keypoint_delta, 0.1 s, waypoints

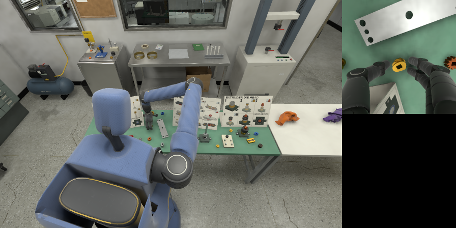R -237 1207 945, 0 100 0, -9 0 -100, 45, tips 0 -35 177, 15 33 178, -15 33 178. Base. Camera 2012, -3 74 67, 100 3 0

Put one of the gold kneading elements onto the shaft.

R500504500499500505500500496t500501500i500500500m500500500 B500500501
